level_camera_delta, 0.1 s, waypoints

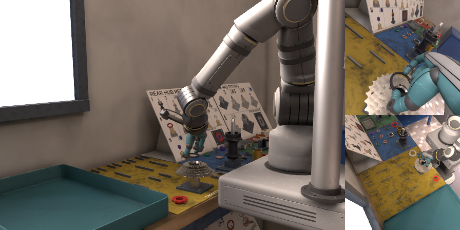R 52 254 978, -23 96 17, 55 -2 84, 23, tips 14 15 90, 14 64 91, 6 38 53. Camera 1147, 0 13 99, 100 1 0

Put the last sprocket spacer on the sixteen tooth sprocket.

R506507488499504501486t500505499i501495498m500500500
